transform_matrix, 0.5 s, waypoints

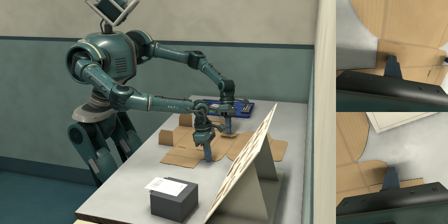R 616 -209 14, 18 0 -98, 5 -100 1, 0. L 601 75 21, 19 -34 -92, -1 -94 34, 0. Base. Camera 1123 -1504 699, -44 83 -33, 89 46 -3
right matrix: 0.983 0.052 0.178 0.616 0.053 -0.999 0.000 -0.209 0.178 0.009 -0.984 0.014; gripper: 0.000
left matrix: 0.982 -0.007 0.189 0.601 0.058 -0.940 -0.338 0.075 0.180 0.342 -0.922 0.021; gripper: 0.000
base: 0.000 0.000 0.000

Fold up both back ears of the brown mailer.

right matrix: 0.983 0.076 0.166 0.616 0.055 -0.990 0.128 -0.202 0.174 -0.117 -0.978 0.035
left matrix: 0.983 -0.006 0.186 0.601 0.058 -0.939 -0.338 0.075 0.176 0.343 -0.923 0.015
